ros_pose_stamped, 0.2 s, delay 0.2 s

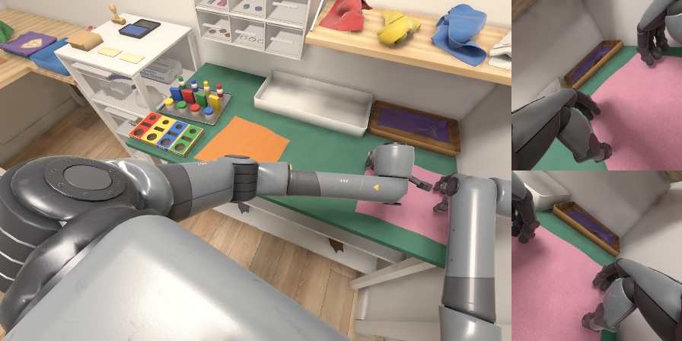R 642 -274 32, 1 0 -100, 100 -1 1, 56, tips 16 11 124, 27 83 125, 6 83 125, -16 83 121. L 621 -91 31, 1 -1 -100, -100 1 -1, 56, tips 17 -11 124, 27 -83 124, 6 -83 125, -16 -83 121. Base. Camera 111 37 611, 48 29 -83, 52 -85 0
right_pose: {position: {x: 0.6423, y: -0.2736, z: 0.0315}, orientation: {x: 0.709, y: 0.705, z: 0.004, w: 0.003}}
right_gripper: {position: 0.0556}
right_thumb: {thumb_x: 0.0162, thumb_y: 0.0109, thumb_z: 0.1241}
right_index: {index_x: 0.0268, index_y: 0.0829, index_z: 0.1250}
right_middle: {middle_x: 0.0056, middle_y: 0.0832, middle_z: 0.1249}
right_ring: {ring_x: -0.0158, ring_y: 0.0832, ring_z: 0.1211}
left_pose: {position: {x: 0.6206, y: -0.0907, z: 0.0313}, orientation: {x: -0.704, y: 0.710, z: -0.004, w: 0.000}}
left_gripper: {position: 0.0558}
left_thumb: {thumb_x: 0.0171, thumb_y: -0.0105, thumb_z: 0.1235}
left_index: {index_x: 0.0268, index_y: -0.0826, index_z: 0.1244}
left_middle: {middle_x: 0.0056, middle_y: -0.0830, middle_z: 0.1247}
left_ring: {ring_x: -0.0158, ring_y: -0.0829, ring_z: 0.1210}
base: {forward: 0.0000, left: 0.0000, turn_left: 0.000}

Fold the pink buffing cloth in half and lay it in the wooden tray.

right_pose: {position: {x: 0.6422, y: -0.2744, z: 0.0233}, orientation: {x: 0.710, y: 0.704, z: 0.003, w: 0.003}}
right_gripper: {position: 0.0555}
right_thumb: {thumb_x: 0.0164, thumb_y: 0.0105, thumb_z: 0.1241}
right_index: {index_x: 0.0266, index_y: 0.0831, index_z: 0.1250}
right_middle: {middle_x: 0.0056, middle_y: 0.0834, middle_z: 0.1249}
right_ring: {ring_x: -0.0156, ring_y: 0.0836, ring_z: 0.1211}
left_pose: {position: {x: 0.6216, y: -0.0909, z: 0.0229}, orientation: {x: -0.704, y: 0.710, z: -0.004, w: 0.001}}
left_gripper: {position: 0.0562}
left_thumb: {thumb_x: 0.0173, thumb_y: -0.0106, thumb_z: 0.1235}
left_index: {index_x: 0.0267, index_y: -0.0829, index_z: 0.1244}
left_middle: {middle_x: 0.0056, middle_y: -0.0832, middle_z: 0.1247}
left_ring: {ring_x: -0.0157, ring_y: -0.0831, ring_z: 0.1210}
